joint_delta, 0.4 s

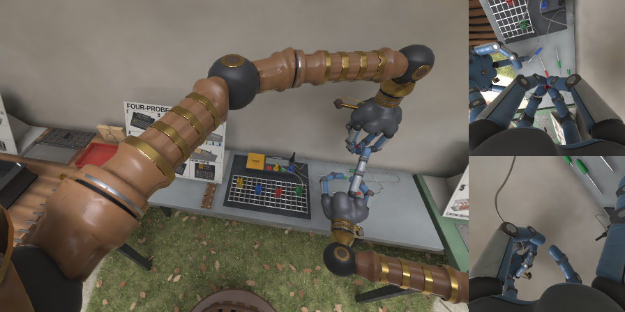R joints 73 68 -143 137 -54 -95 13, 578 -296 175, 98 -22 0, 22 98 0, 16, tips 0 -18 163, 146 0 158, 0 18 163, -144 0 159. L joints -15 93 -91 61 93 -90 -72, 648 -309 249, 0 0 -100, 84 54 0, 7, tips 0 13 179, 12 -1 179, 0 -13 179, -14 -1 179. Torso joints 390. Base. Camera 113 8 770, 63 11 -77, 17 -99 0

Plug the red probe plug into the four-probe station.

R500500500500500499499499t500500500i499500501m500500500r497500497 L567542529575527462532493t500483489i473501482m500526483r527501482 B500500500
